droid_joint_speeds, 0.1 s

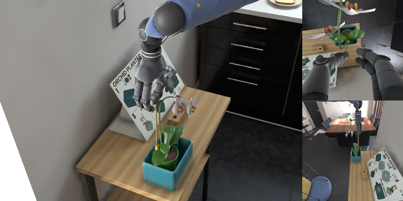R joints 124 -5 -127 56 -74 49 82, 934 106 369, 3 3 -100, 41 91 4, 18, tips 0 -22 177, 15 18 178, -15 19 178. Torso joints 631. Base. Camera 685 1084 1206, 19 -75 -64, -98 -21 -4

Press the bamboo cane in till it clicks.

[0.07, -0.03, -0.04, -0.07, -0.07, 0.11, -0.09, 0.78, 0.000, 0.000, 0.000, 0.000, 0.000, 0.000, 0.000, 0.000, 0.000, 0.001, 0.000, 0.000, 0.00]
